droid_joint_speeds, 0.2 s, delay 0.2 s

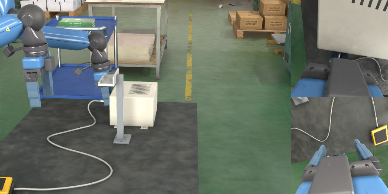R joints -5 2 113 0 -110 5, 444 -182 182, 7 0 -100, 0 -100 0, 94. L joints 2 12 73 0 -75 2, 539 232 37, 17 1 -99, 6 -100 0, 12. Torso joints 805. Camera 932 -1429 614, -14 94 -31, 99 15 0

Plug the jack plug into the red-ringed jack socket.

[0.00, 0.00, 0.00, 0.00, 0.00, 0.00, 0.00, 0.00, 0.08, -0.12, 0.00, 0.03, 0.00, 1.00, 0.000]
